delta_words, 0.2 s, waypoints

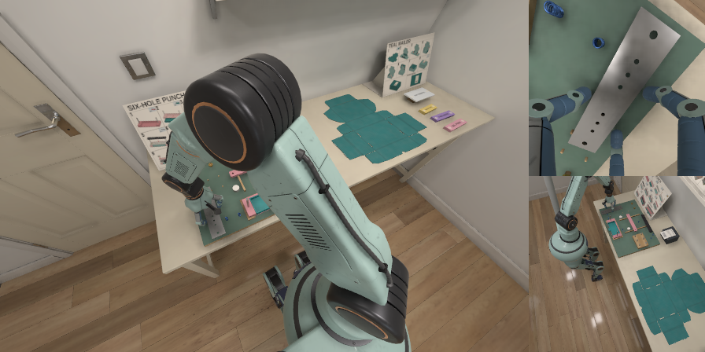R -223 645 278, 0 100 3, -91 1 -42, 74, tips 0 -45 146, 40 23 147, -39 22 146. Base. Head -26 56. Camera 1469, 0 83 56, 100 0 0

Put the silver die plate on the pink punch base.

R down 5 tipaway 0 open 1i500500500m501500500 B500500500
